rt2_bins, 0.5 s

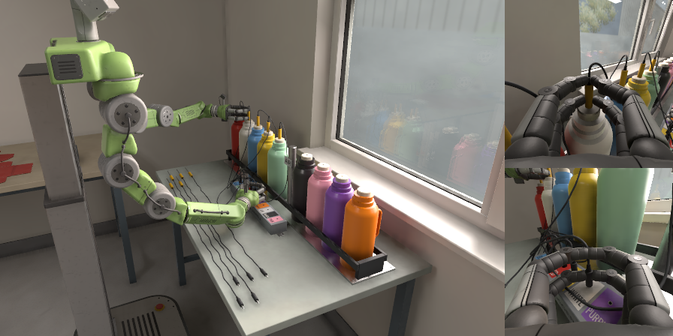R 594 15 88, 70 71 0, 71 -70 0, 0, tips 19 -5 129, 18 4 129, -18 10 129, -18 -11 129. L 716 371 313, 76 -65 -1, -65 -76 -2, 1, tips 19 8 146, 18 -8 146, -18 -12 147, -18 13 147. Base. Camera -21 -1279 791, 39 83 -39, 91 -42 -1

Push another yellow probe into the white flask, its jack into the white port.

0 127 127 119 128 128 128 255 128 128 128 128 128 128 128 128 128 128 128 128 128 128 129 128 128 128 255 128 128 128 128 128 128 128 128 128 128 128 128 128 128 128
